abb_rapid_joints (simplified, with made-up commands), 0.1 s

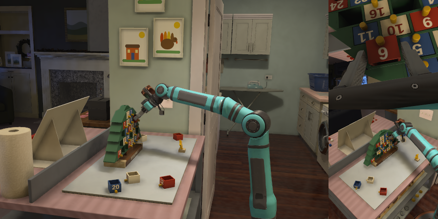R joints 13 2 81 17 55 -24, 810 -116 233, 70 9 -71, -12 99 0, 58. Base. Camera 71 1576 638, 31 -93 -19, -95 -32 2
MoveAbsJ [13.0,2.1,80.6,17.3,55.4,-24.5], v10, fine, tool0;
g_MoveTo 57.8;
Set_base [0.0,0.0,0.0];

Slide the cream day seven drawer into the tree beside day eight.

MoveAbsJ [13.5,0.5,82.5,17.8,55.2,-25.2], v80, fine, tool0;
